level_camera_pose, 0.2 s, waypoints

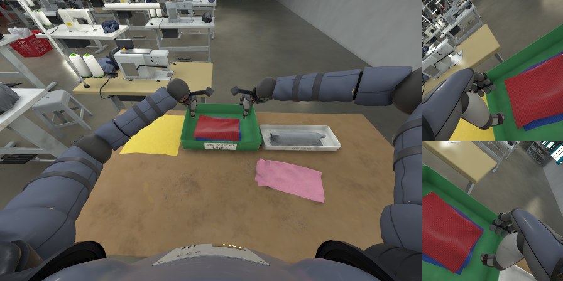R 154 448 531, -7 100 5, 0 -6 100, 49, tips 15 15 124, 21 79 125, 4 79 125, -13 79 122, -27 81 109. L -83 453 532, 6 100 5, 0 5 -100, 48, tips 15 -15 124, 21 -78 126, 4 -79 125, -13 -79 122, -27 -81 109. Base. Head 0 52. Camera 620, 0 79 61, 100 0 0
R539612383493600505500494600049t500500500i500500500m500500500r500500500l500500500 L479613383506600505500505400048t500500500i500500500m500500500r500500500l500500500 B500500500 E500500

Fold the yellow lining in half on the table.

R538612383493600505500495600049 L479613383507600505501505400048m500501500r500501500l500501500 B500500543
